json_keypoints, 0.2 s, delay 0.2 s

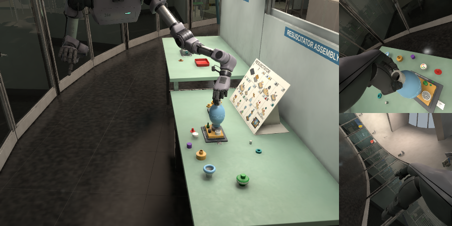R 450 -343 472, 69 -31 -65, 71 12 69, 96, tips 15 -12 123, 26 105 124, 5 106 125, -16 106 122, -40 102 103. L 602 381 216, 0 0 -100, -65 76 0, 27, tips 15 -26 124, 22 -68 126, 5 -67 125, -12 -43 56, -28 -40 51. Base. Camera 1895 -446 916, -82 34 -45, 39 92 -2
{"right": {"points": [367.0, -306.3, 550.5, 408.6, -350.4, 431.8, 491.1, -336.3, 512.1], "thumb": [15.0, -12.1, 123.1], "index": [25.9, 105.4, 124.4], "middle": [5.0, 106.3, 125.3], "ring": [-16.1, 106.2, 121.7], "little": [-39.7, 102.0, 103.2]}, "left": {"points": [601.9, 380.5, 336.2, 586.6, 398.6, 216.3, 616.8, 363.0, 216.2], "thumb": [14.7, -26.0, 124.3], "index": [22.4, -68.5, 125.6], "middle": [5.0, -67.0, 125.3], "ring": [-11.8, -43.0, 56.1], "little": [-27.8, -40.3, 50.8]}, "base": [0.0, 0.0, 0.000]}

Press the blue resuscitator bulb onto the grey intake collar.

{"left": {"points": [601.6, 380.9, 324.4, 591.1, 393.4, 204.4, 611.9, 368.8, 204.4], "thumb": [21.8, -73.0, 100.3], "index": [20.4, -40.8, 115.0], "middle": [5.0, -44.1, 114.2], "ring": [-11.6, -42.3, 55.8], "little": [-27.6, -40.4, 50.8]}, "base": [0.1, 0.0, 0.000]}
